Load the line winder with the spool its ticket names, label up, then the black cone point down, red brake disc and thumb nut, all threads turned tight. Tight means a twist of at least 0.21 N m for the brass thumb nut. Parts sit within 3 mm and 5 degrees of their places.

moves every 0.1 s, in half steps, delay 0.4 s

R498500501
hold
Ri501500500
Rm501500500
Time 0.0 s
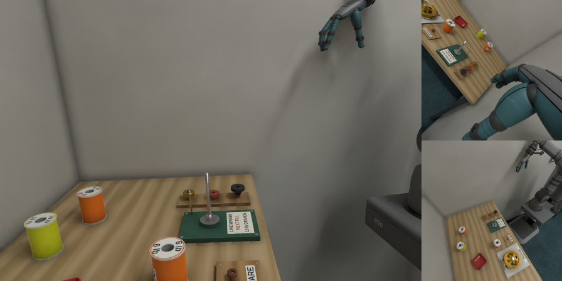C515 R586495449500600500401500486081t513490603i520589604m505590605e651487401

Ri502500500m502500500
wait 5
B504503500
B515509500
B529518500
B541525500
B547529500
B546528500
B538523500
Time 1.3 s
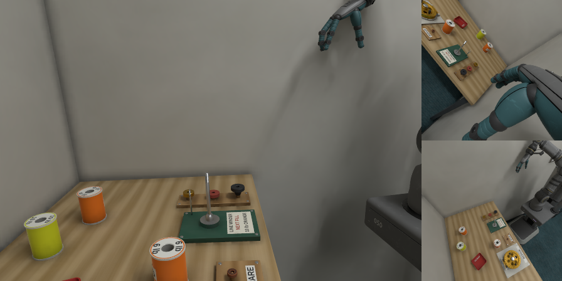C515 R585495448499600500401499486081t513490603i520589604m505590605e649487399

B526516500
hold
hold
hold
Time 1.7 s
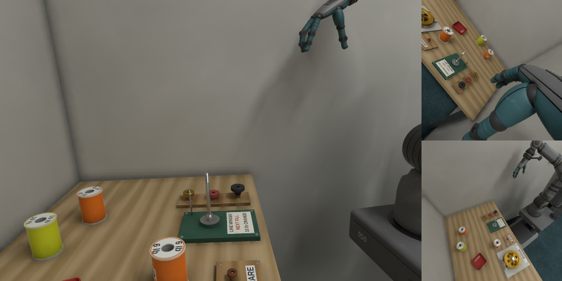C515 R567495434500600500401500486081t513490603i520589604m505590605e633487386

R499500503
hold
hold
hold
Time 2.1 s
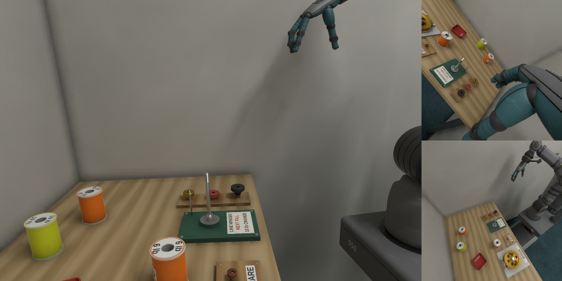C515 R561495429500600500401500486081t513490603i520589604m505590605e627487381

R494502501i500498501
R474510500496506500500t500502501i500496501m500499500
R445522500490514498500t500509503i500493502m500495501
R412536499484522498500t500502501i500498501m500499500
R385548498479528498500i500502500m500498500
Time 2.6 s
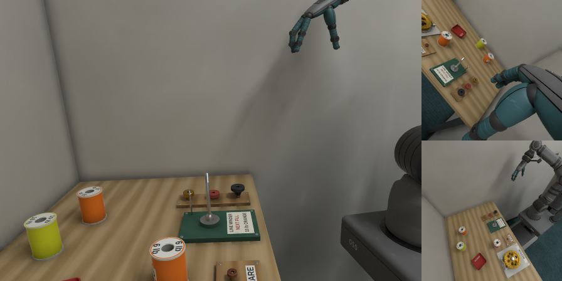C515 R562495429500600500401500486081t513490603i520589604m505590605e627487382

R370558498476532500500
R362560499475534502500
R361562497475536502500
R359562498476536504500
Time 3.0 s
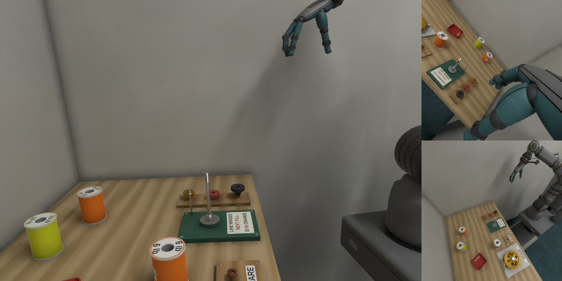C515 R556497429500600496400500492078t513495605i520584606m505587606e625486382

R361562497476536504500
R361562497475536507500
R362562499475536507500
R361562497475536509500
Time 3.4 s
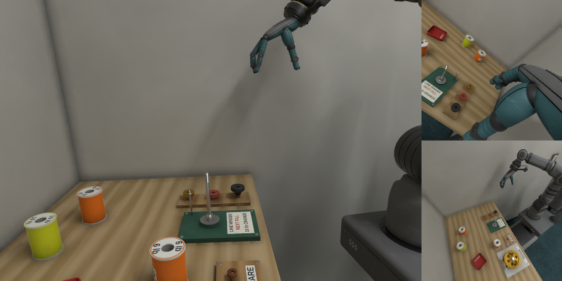C515 R536506428499599483400500509081t512492604i520585606m505587605e614483383

R362564499476536510500
R361564497477536512500
R362564499477536512500
R361562497478536514500
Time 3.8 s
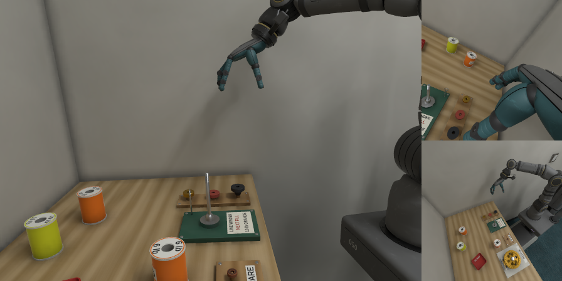C515 R515515428492595471404500527081t512492604i520585606m505587605e601482384

R363562497478536514500
R363562497479536516500
R363562497479536516500
R363564497481536517500
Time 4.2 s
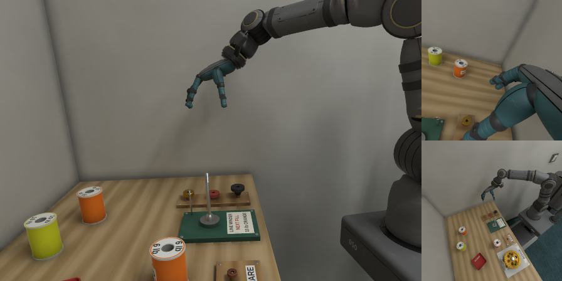C515 R493525427481590462410500544081t512492604i520585606m505587605e586484384

R364562494482536519500
R364564494482536519500
R370568492485534520500
R376574487486530517500
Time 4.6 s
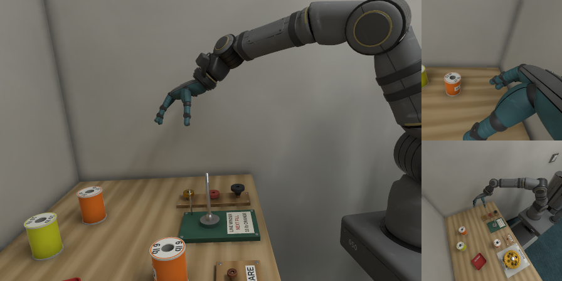C515 R472534427468584456420501560081t512492604i520585606m505587605e571489385

R393584479489524516500
R410590474492516512500
R431586473
R451572478
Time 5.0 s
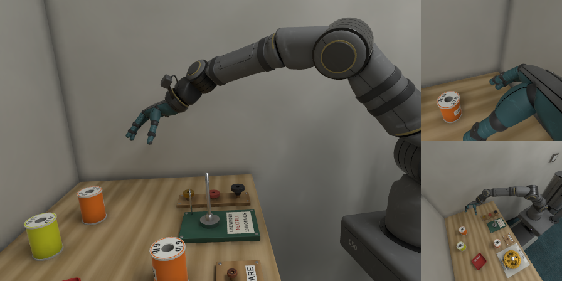C515 R451544426452576456433501574081t513492604i520585606m505587605e557499386

R471548484
hold
R496510495500502500500
hold
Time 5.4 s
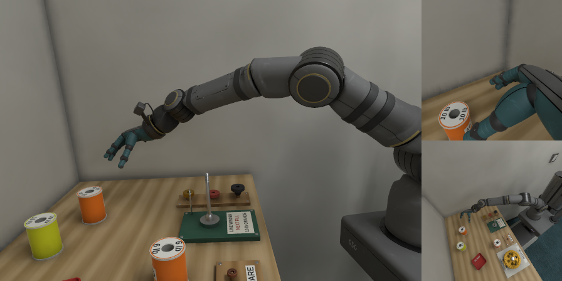C515 R436557423443571458441500581081t513492604i520585606m505587605e547510386

hold
hold
R490516491t500503501i500499500m500498500
R477532482t500505501i500501500m500499500
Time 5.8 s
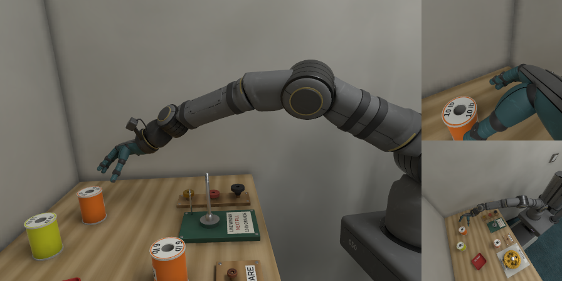C515 R432563421442570458441500581081t513492604i520585606m505587605e545514386

R465550470t500515503i500496501m500494501
R458556464t500502500i500500499m500498500
R458556464t500508501i500499500m500495500
R464550468t500494498i500505498m500501499
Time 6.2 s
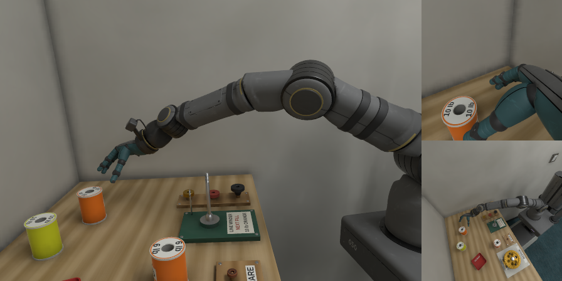C515 R432563421442570459442500581081t513492604i520585606m505586605e544514386

R475534478t500499500i500505499m500499500
Rt500509501i501500500m500495500
R494506496t500497499i501504498m500501500
Ri501501499
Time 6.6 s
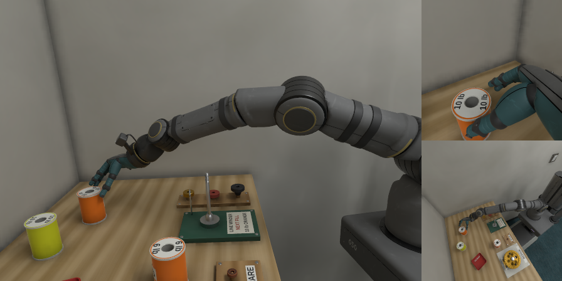C515 R426571416442570458442500581068t513500606i519580607m505582606e540522385

Rt500491499i500502499
Rt500495499
hold
hold
